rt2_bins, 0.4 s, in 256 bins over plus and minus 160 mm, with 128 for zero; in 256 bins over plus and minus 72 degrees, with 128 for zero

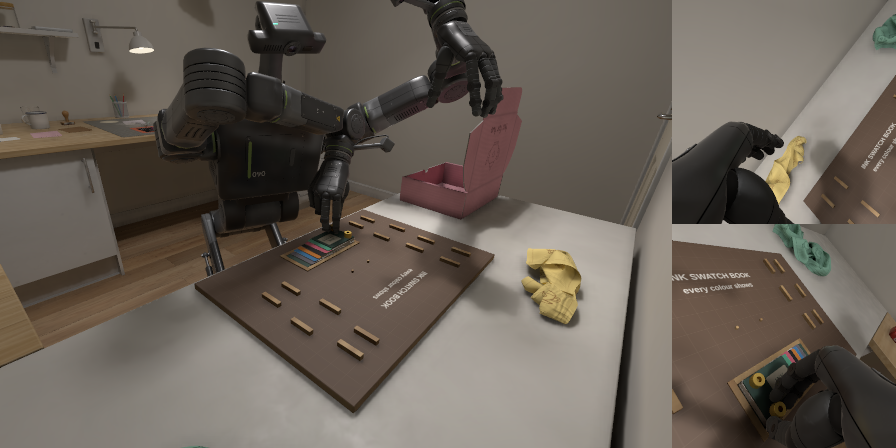R 414 43 804, -1 -1 -100, 72 -70 -1, 14, tips 15 31 124, 25 59 125, 6 61 125, -11 43 56, -22 42 51. L 542 209 1067, 0 0 -100, -100 0 0, 96, tips 15 12 123, 21 -106 124, 4 -106 125, -13 -107 122, -28 -104 102. Camera 1016 -289 1121, -79 44 -42, 47 88 4

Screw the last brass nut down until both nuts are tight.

0 128 128 129 128 128 217 209 128 128 128 127 130 128 128 128 128 129 125 132 128 127 131 127 128 128 128 128 128 0 128 128 128 128 128 128 128 128 128 128 128 128 128 128 128
